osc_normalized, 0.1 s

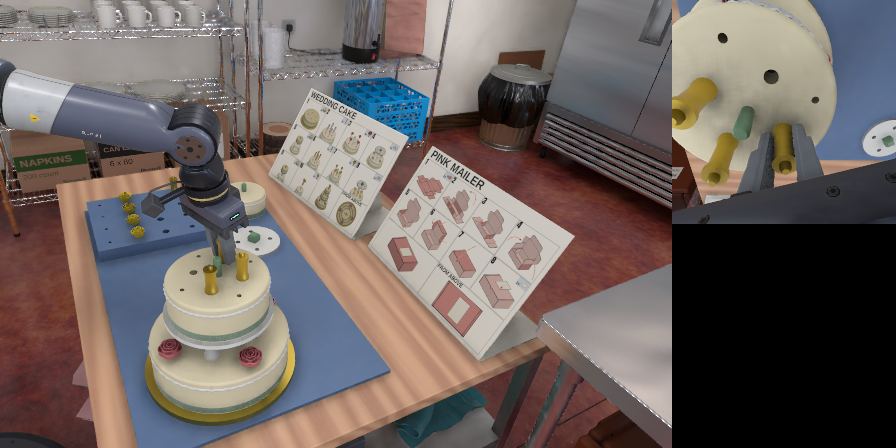R 602 -163 1001, 18 6 -98, -35 94 -1, 20. Base. Camera 410 -829 1502, 44 72 -53, 88 -47 9

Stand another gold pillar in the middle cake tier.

[0.000, 0.000, 0.000, -0.002, -0.007, -0.014, 0.44, 0.000, 0.000, 0.000]
